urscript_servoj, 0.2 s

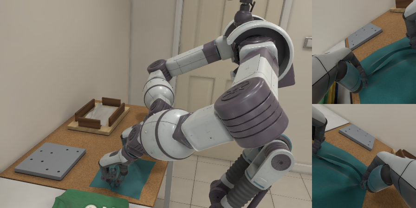R joints 83 9 -101 112 24 -95 109, 497 204 21, 0 6 -100, 100 -4 0, 0, tips 21 52 153, 24 71 156, 9 54 81. L joints 96 85 -115 125 24 -37 73, 507 402 19, -1 -5 -100, -100 4 1, 0, tips 22 -48 151, 25 -69 153, 9 -56 79. Torso joints 503. Base. Camera 209 1259 697, 17 -92 -36, -98 -20 6
servoj([1.4485, 0.1647, -1.7685, 1.9520, 0.4129, -1.6648, 1.8998]) # right
rq_move(255) # right
set_thumb([0.021, 0.052, 0.153]) # right
set_index([0.024, 0.071, 0.156]) # right
set_middle([0.009, 0.054, 0.081]) # right
servoj([1.6726, 1.4902, -2.0100, 2.1730, 0.4191, -0.6475, 1.2807]) # left
rq_move(255) # left
set_thumb([0.022, -0.048, 0.151]) # left
set_index([0.025, -0.069, 0.153]) # left
set_middle([0.009, -0.056, 0.079]) # left
set_torso([0.503])
set_base([0.000, 0.000, 0.0000])

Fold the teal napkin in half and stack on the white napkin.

servoj([1.4456, 0.1636, -1.7699, 1.9480, 0.4183, -1.6617, 1.8969]) # right
set_thumb([0.023, 0.061, 0.150]) # right
set_index([0.027, 0.055, 0.151]) # right
set_middle([0.009, 0.056, 0.078]) # right
servoj([1.6727, 1.4905, -2.0106, 2.1724, 0.4217, -0.6473, 1.2786]) # left
set_thumb([0.022, -0.050, 0.151]) # left
set_index([0.025, -0.066, 0.152]) # left
